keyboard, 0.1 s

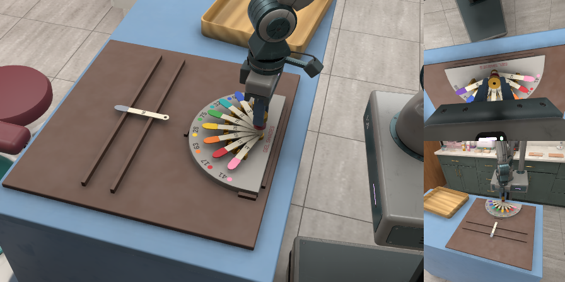R 109 686 748, 0 100 0, -33 0 -94, 25. Camera 1657, 1 71 70, 100 -2 0

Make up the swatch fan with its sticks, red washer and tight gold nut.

> f1 w1 x25
